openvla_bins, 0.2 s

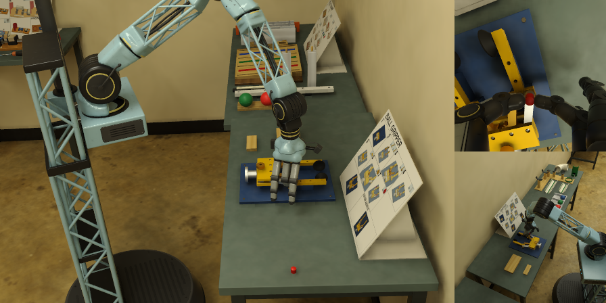R 214 98 1835, 8 85 53, -37 52 -77, 12, tips 0 -20 158, 30 94 176, 0 16 160, -30 94 176. Camera 1113, -7 -85 -52

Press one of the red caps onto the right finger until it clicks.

128 121 124 128 128 128 20 128 128 128 128 128 128 128 128 128 128 128 128
